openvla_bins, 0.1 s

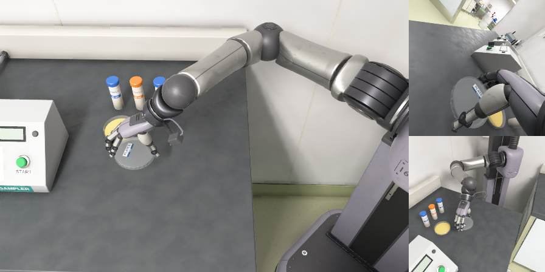R -163 40 870, -9 71 70, -100 -4 -8, 81, tips 13 -14 102, 17 87 105, 3 91 104, -11 84 102. Camera 747, -1 -64 -77

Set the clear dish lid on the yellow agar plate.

122 118 138 127 128 130 239 128 128 128 128 128 128 128 128 128 128 128 128
